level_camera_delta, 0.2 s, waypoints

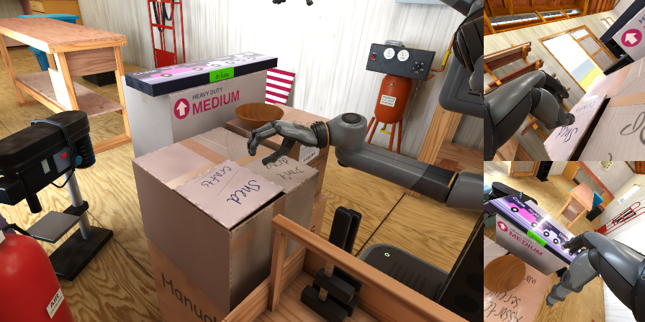R 158 36 1057, 0 100 0, -73 0 68, 96, tips 17 -13 122, 29 106 124, 6 107 125, -18 107 121. L 54 362 662, -69 72 -8, 72 69 -1, 35, tips 17 -21 124, 26 -73 125, 6 -72 124, -15 -73 121. Camera 1200, 1 50 86, 100 -2 0

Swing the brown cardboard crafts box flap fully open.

R500499499 L521522498502491510501t500500500i500500500m500500500r500500500
